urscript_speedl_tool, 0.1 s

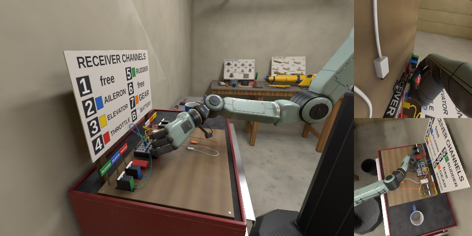R -91 308 481, -87 47 15, -21 -7 -98, 0, tips 21 44 129, 25 69 132, 8 54 76, -14 52 67. Camera 345, -1 38 92, 100 2 0

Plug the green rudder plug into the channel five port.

speedl(in_tool([0.000, 0.000, 0.000, 0.00, 0.00, 0.00]), a=5)
rq_move(255)
set_thumb([-0.008, -0.051, 0.041])
set_index([-0.009, 0.053, 0.041])
set_middle([0.000, 0.000, 0.000])
set_ring([0.000, 0.000, 0.000])
